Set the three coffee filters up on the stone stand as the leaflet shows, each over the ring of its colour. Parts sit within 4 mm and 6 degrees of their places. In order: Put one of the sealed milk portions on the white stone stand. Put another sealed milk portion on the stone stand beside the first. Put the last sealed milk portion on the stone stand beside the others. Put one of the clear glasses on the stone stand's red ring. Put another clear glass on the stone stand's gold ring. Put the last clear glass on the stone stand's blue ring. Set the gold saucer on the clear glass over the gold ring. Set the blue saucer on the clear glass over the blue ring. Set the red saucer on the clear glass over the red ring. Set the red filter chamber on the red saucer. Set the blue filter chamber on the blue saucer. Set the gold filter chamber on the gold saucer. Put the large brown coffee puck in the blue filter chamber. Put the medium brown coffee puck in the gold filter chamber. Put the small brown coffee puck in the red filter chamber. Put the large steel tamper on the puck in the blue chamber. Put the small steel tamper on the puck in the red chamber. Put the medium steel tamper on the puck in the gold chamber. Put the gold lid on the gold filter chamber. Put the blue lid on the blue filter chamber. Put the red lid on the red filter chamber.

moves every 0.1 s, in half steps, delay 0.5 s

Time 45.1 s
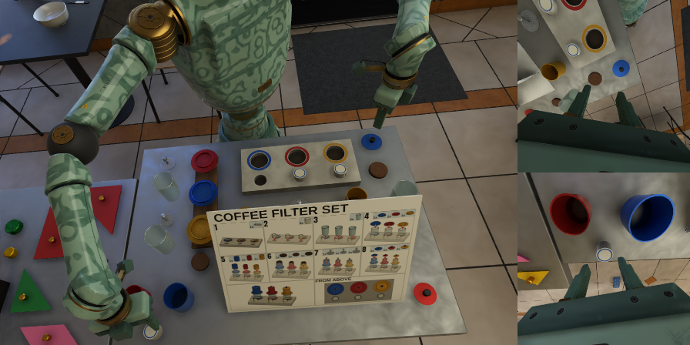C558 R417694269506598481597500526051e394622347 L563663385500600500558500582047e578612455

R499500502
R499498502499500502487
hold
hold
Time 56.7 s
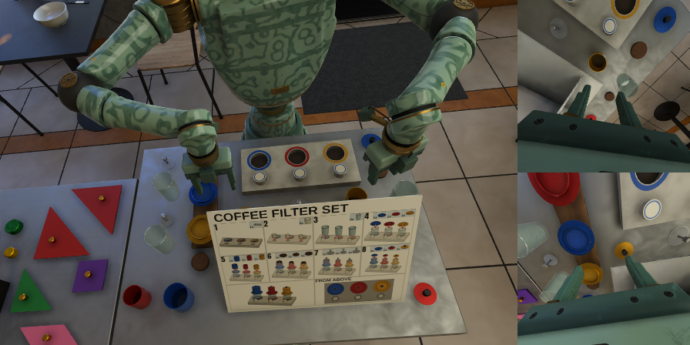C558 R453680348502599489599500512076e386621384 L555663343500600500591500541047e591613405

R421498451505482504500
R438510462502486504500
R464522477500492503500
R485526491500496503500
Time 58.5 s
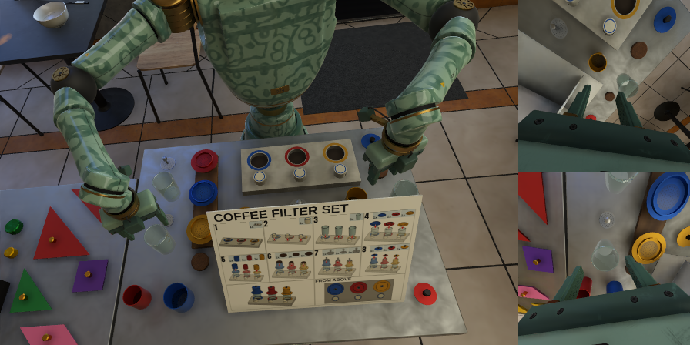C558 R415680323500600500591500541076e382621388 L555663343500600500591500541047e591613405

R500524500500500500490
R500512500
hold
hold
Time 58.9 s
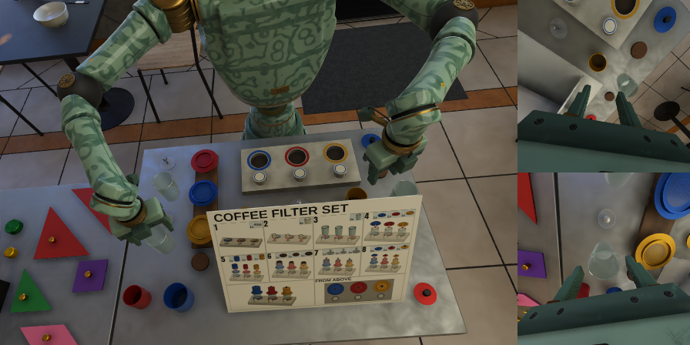C558 R416690323500600500591500541076e383625387 L555663343500600500591500541047e591613405

R499498502498500499487
hold
hold
hold
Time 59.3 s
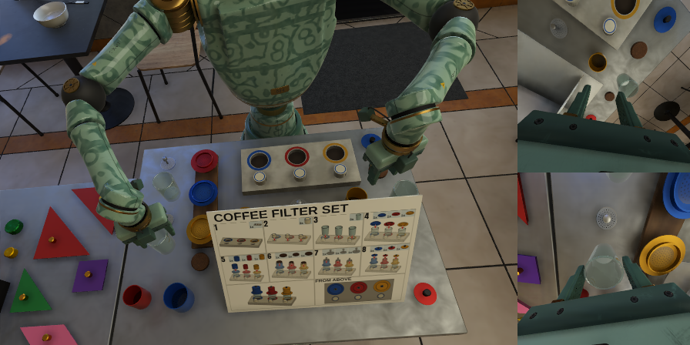C558 R416695323500600501591500541066e384627387 L555663343500600500591500541047e591613405

R502500501500500500492
hold
hold
R500500500500500500500
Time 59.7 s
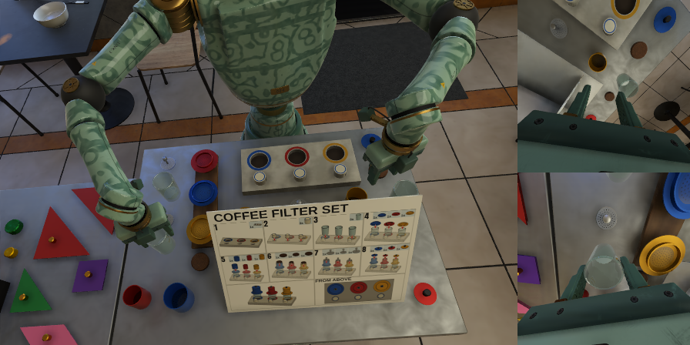C558 R416695323500600500591500541059e384628387 L555663343500600500591500541047e591613405

hold
R499496502
R500484503
R505466504
R520444513
R539426525
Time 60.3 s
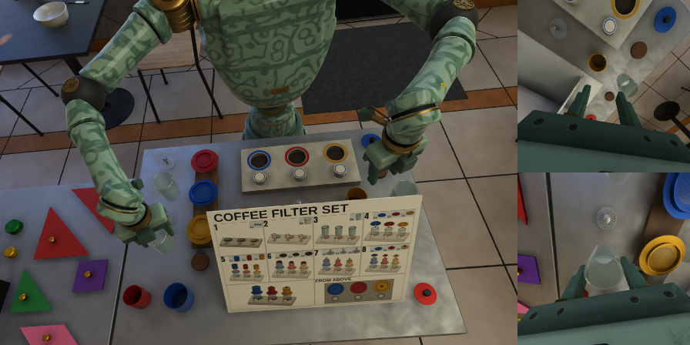C558 R416695323500600500591500541059e384628387 L555663343500600500591500541047e591613405

R562426538
R579438549
R590458557
R596474559
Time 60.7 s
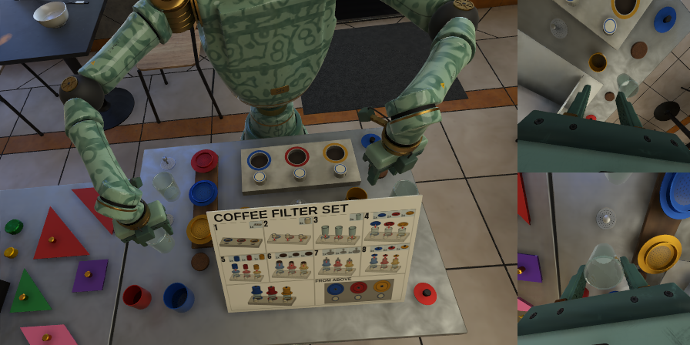C558 R416692323500600500591500541059e383626387 L555663343500600500591500541047e591613405

R599484562
R601488563
R601488563
R599490564
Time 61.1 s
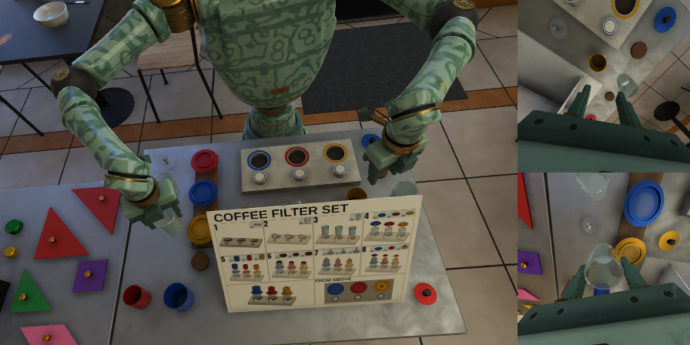C558 R428678330500600499591500541059e382621387 L555663343500600500591500541047e591613405

R599492564
R599494564
R599494562
R599496562
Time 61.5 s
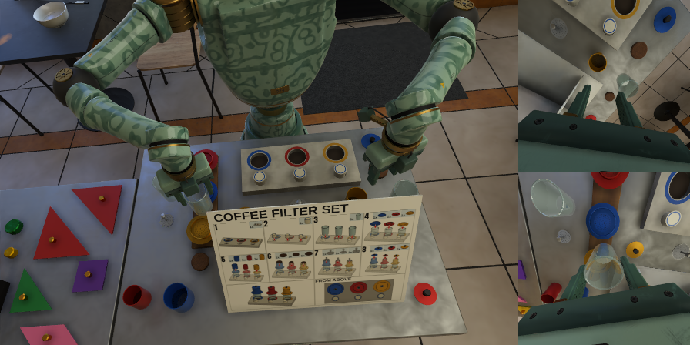C558 R448674343500600499591501541059e387619383 L555663343500600500591500541047e591613405

R598498563
R598500563
R598502563
R597502560e599502483
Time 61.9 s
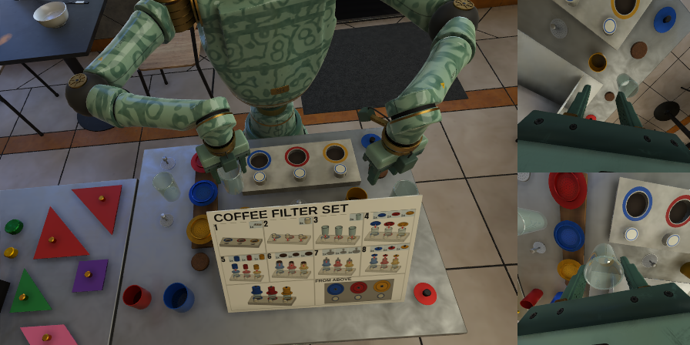C558 R466673355500600500591500541059e398617376 L555663343500600500591500541047e591613405

R584510552
R567518544
R540526526
R519528512
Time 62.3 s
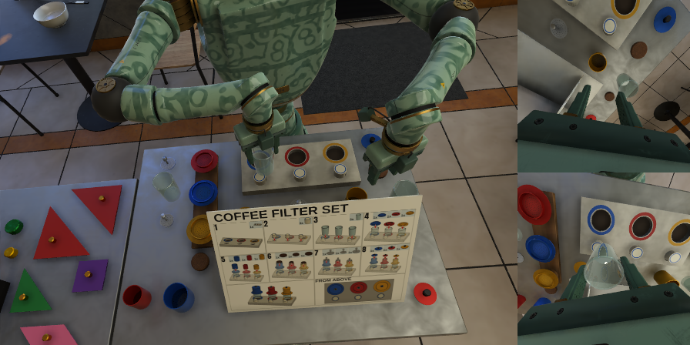C558 R489673370499600500591501541059e416615369 L555663343500600500591500541047e591613405

R503520502
R499510502
hold
hold
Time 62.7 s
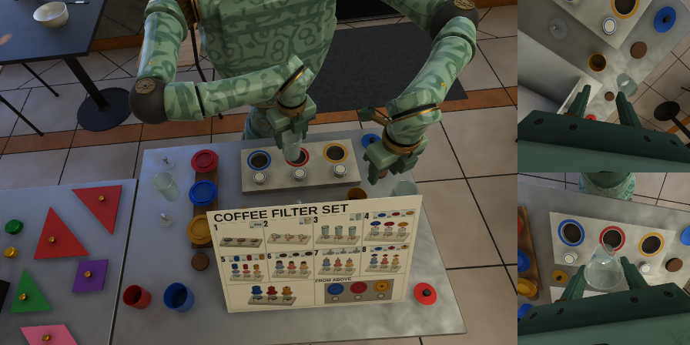C558 R506675381499600500591501541059e435616367 L555663343500600500591500541047e591613405

hold
hold
hold
R502504507
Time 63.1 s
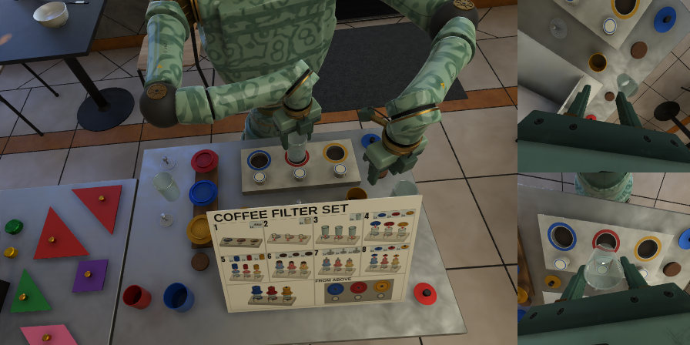C558 R508679383500600500591500541059e438619367 L555663343500600500591500541047e591613405

R503510512
R504518518
R504524521
R502524514
R501520506
R499516502
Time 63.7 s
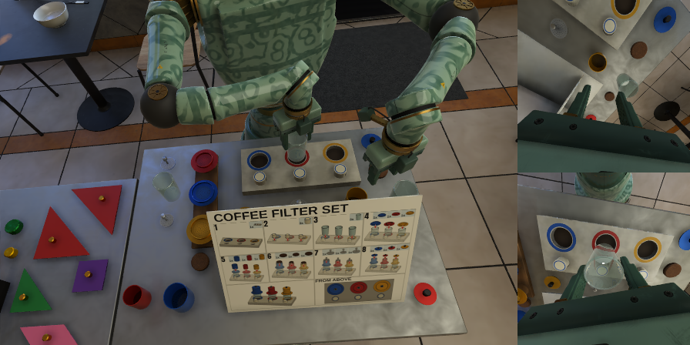C558 R509680384500600500591500541059e438620367 L555663343500600500591500541047e591613405

R500512500
R500510500
R499510502
R499512502
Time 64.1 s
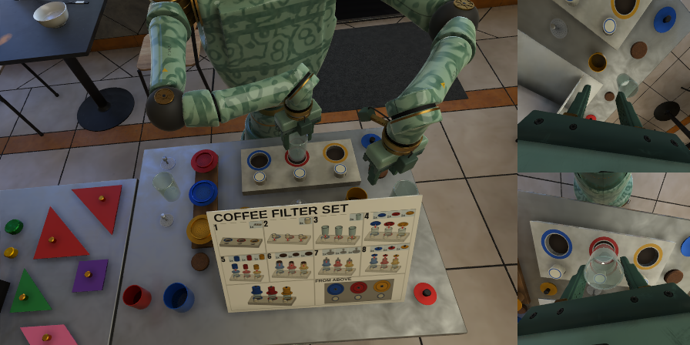C558 R509685387500600500591500541059e440623367 L555663343500600500591500541047e591613405

R499514502e500518503
R500510500
R500506500
hold
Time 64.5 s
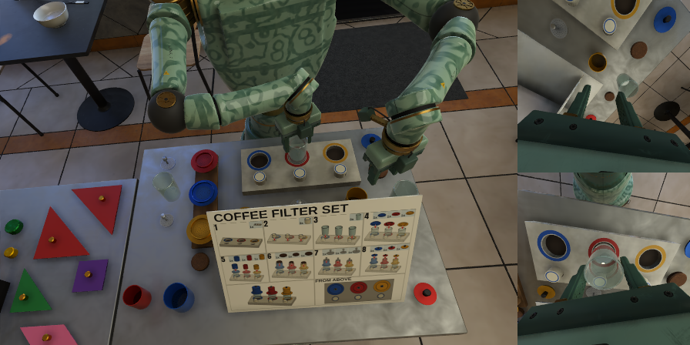C558 R509688387500600500591500541059e440625368 L555663343500600500591500541047e591613405

R500500503
hold
hold
R499500502500500500513 L513502503
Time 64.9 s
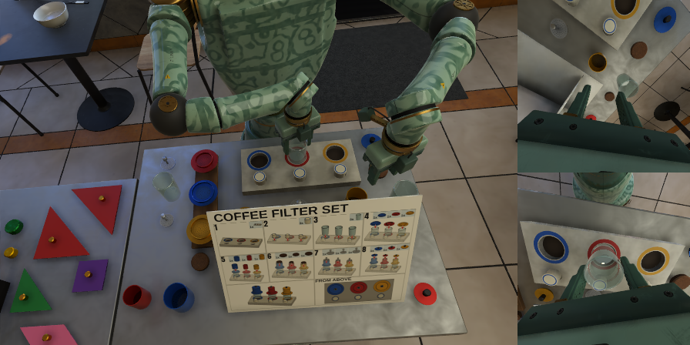C558 R509691386500600500591500541059e439628368 L555663343500600500591500541047e591613405

R499498502 L531508506500500500510
R500484500 L558522510
R500466500 L579536513500500500510
R500440500 L584548512
R493420499 L571556512500500500509
